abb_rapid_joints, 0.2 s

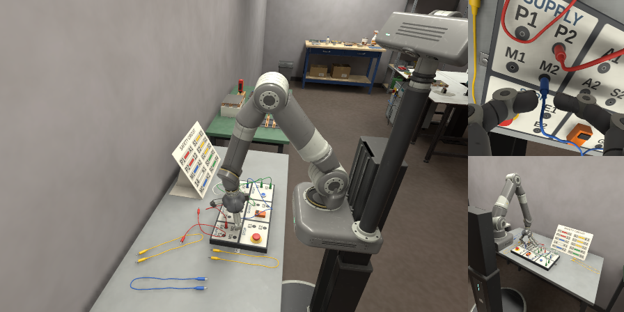R joints -11 32 -18 134 10 27 46, 391 -51 931, -14 -4 -99, 28 -96 0, 17, tips 0 -21 158, 30 125 156, 0 19 160, -30 122 159. Torso joints 875. Base. Camera 303 886 1844, 10 -85 -51, -99 -13 2
MoveAbsJ [-11.0,32.0,-18.3,134.4,9.7,27.2,45.9], vmax, fine, tool0;
g_MoveTo 17.0;
Set_thumb [0.0,-21.4,157.7];
Set_index [30.3,125.3,156.5];
Set_middle [0.0,18.9,159.6];
Set_ring [-30.3,122.4,159.2];
Set_torso [875.1];
Set_base [0.0,0.0,0.0];

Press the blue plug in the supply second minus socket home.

MoveAbsJ [-11.0,32.1,-18.3,134.3,9.6,27.4,45.8], vmax, fine, tool0;
Set_thumb [0.0,-21.2,157.6];
Set_index [30.3,125.1,156.7];
Set_middle [0.0,18.8,159.7];
Set_ring [-30.3,124.4,157.1];
